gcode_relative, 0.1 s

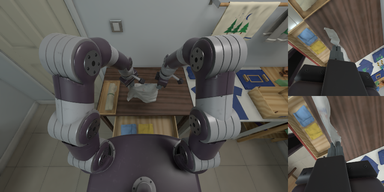R 451 -96 1058, 12 14 -98, 96 -26 8, 5. L 454 77 1075, 23 -6 -97, 72 -66 21, 2. Base. Head 0 57. Camera 12 0 1633, 54 0 -84, 0 -100 0

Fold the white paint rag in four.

T1 G91 G1 X-2.3 Y0.0 Z1.7 A-0.5 B0.0 C3.2 S0.3
T2 G91 G1 X-2.3 Y0.8 Z-1.0 A-0.4 B0.4 C1.5 S0.0
